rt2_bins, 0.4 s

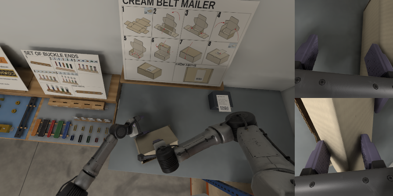R 215 -68 156, 27 7 -96, 94 21 28, 56. L 357 -6 75, 18 -80 -58, -98 -21 0, 84. Base. Head -8 69. Camera 215 -8 887, 36 -5 -93, -14 -99 0

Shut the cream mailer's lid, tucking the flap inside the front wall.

0 117 126 108 132 106 128 112 128 128 128 128 128 128 26 128 128 128 128 128
